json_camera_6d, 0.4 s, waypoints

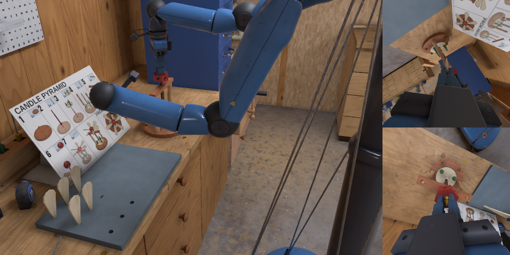R -119 -222 1322, 2 87 49, 23 47 -85, 14. L -201 -78 1133, 15 3 99, -66 -75 12, 3. Base. Camera 692, -3 -88 -48
{"right": {"position": [-0.119, -0.222, 1.322], "rotation": [0.972, -0.131, 0.193, 0.232, 0.470, -0.851], "gripper": 0.014}, "left": {"position": [-0.201, -0.078, 1.133], "rotation": [-0.740, 0.666, 0.090, -0.656, -0.745, 0.122], "gripper": 0.003}, "base": [0.000, 0.000, 0.000]}

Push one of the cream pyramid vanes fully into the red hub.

{"right": {"position": [-0.119, -0.222, 1.322], "rotation": [0.972, -0.132, 0.193, 0.232, 0.470, -0.851], "gripper": 0.000}, "left": {"position": [-0.182, -0.118, 1.171], "rotation": [-0.780, 0.539, 0.319, -0.576, -0.817, -0.030], "gripper": 0.000}, "base": [0.000, 0.000, 0.000]}
